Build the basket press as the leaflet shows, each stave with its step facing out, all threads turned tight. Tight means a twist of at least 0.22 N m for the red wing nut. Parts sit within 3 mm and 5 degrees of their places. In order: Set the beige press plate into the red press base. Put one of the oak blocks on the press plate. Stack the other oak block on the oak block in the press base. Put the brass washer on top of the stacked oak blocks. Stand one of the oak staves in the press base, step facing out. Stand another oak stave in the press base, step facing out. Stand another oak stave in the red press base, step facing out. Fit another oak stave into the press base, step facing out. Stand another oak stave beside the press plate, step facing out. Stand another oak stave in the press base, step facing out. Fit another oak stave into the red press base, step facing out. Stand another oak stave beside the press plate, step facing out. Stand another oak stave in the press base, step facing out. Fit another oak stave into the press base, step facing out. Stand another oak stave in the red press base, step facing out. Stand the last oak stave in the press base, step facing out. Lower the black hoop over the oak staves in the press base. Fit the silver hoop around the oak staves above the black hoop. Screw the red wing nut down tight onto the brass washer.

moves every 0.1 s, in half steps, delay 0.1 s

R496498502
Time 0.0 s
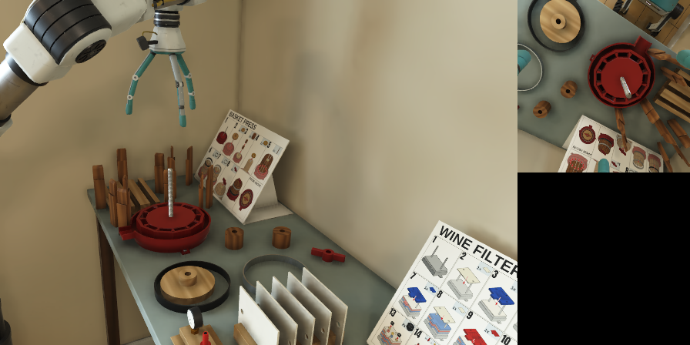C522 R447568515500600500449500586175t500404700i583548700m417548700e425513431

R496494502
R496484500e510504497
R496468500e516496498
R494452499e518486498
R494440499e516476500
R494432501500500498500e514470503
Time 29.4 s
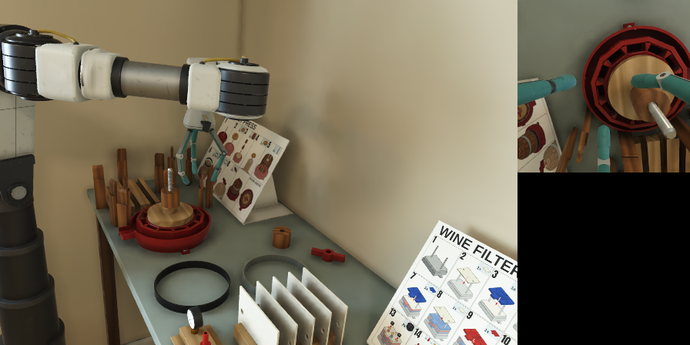C522 R465621538499600500401499516072t500457699i537521699m463521700e492540454

R628556488
R628556488
R630554486
R630554488
R628554488
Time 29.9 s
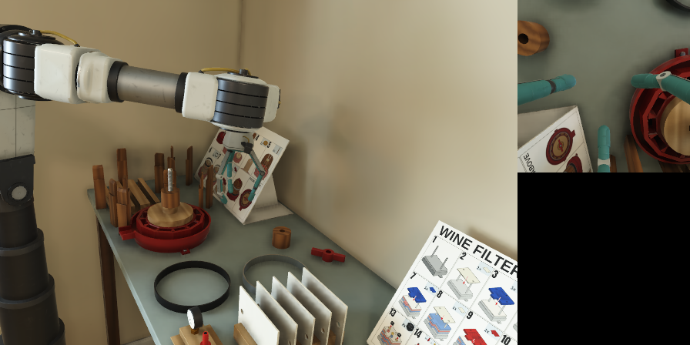C522 R492633535499600500401499516072t500457699i537521699m463521700e491544448

R628556488
R624556488e500520524
R605556490
R579550491
R547534494
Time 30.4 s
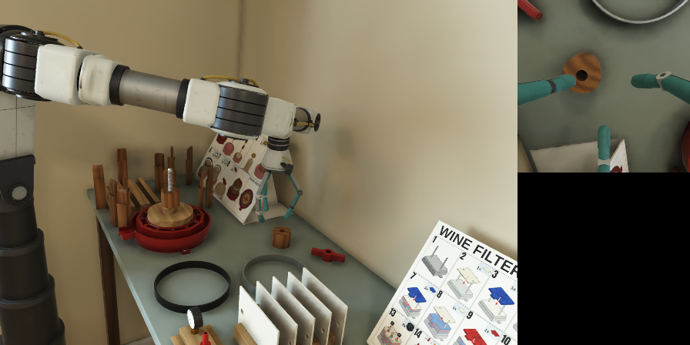C522 R519645533498600500401498516072t500457699i537521699m463521700e491548452

R520518496
hold
hold
hold
hold
R496516500
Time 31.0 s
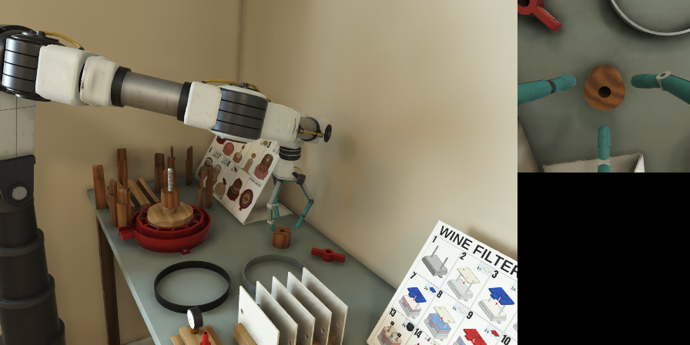C522 R525650532499600500401499516072t500457699i537521699m463521700e491550454

R496534500
R494550499
R496552500
R496536502
hold
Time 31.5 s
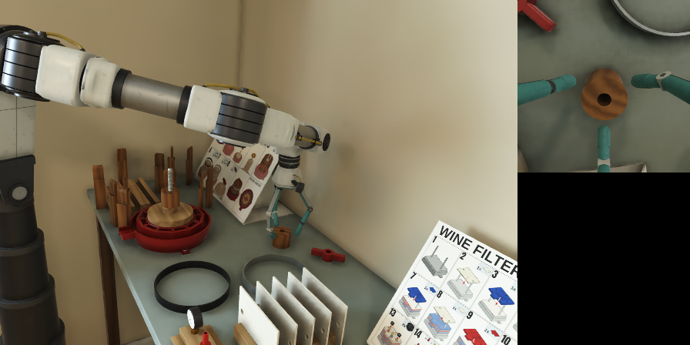C522 R525657532499600500401499516072t500457699i537521699m463521700e490553456

hold
R496498500t500502500i498499500m502498500
Rt500508500i493496500m507496500
Rt500512500i490494500m510494500
Rt500511500i490494500m511494500
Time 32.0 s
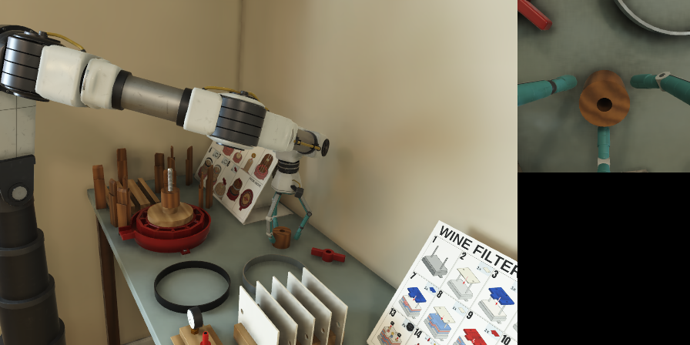C522 R525660532499600500401499516067t500460699i534520699m466520700e490555456

Rt500511500i490494500m511494500
Rt500501500i498499500m503499500
Rt500510497i485492495m515492495
Rt500520493i472484489m527484489
Rt500527491i465481486m534480486
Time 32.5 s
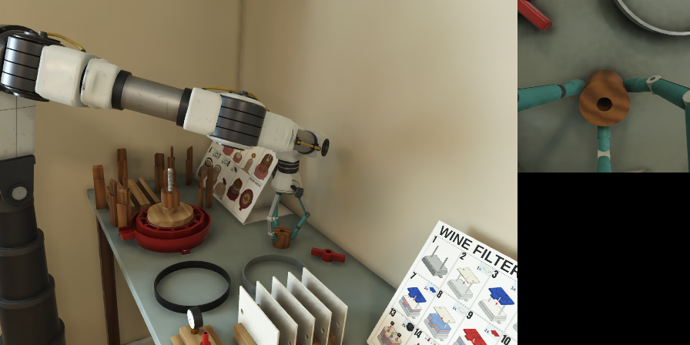C522 R525660532499600500401499516048t500470699i527515700m474515700e490555456

R496494500t500525492m533481487
R496486500i465480486
R494458499i466479486m533482487
R486426501
R464398503
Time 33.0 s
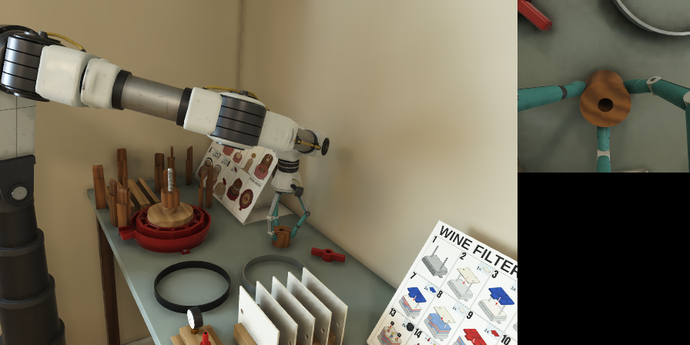C522 R525658532499600500401499516045t500472698i526515699m475514699e490554456

R437386506
R409392507
R389404510
R376414510e500466476
R370420512e501468486
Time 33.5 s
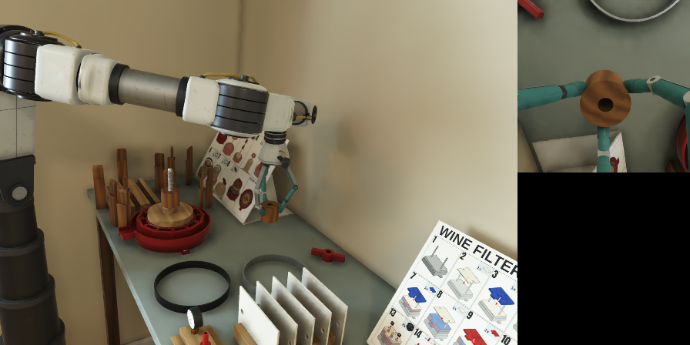C522 R512638533500600500401500516045t500472698i526515699m475514699e491545449

R368422512
R368424512
R368422512m533483487
R369422510
R368422512
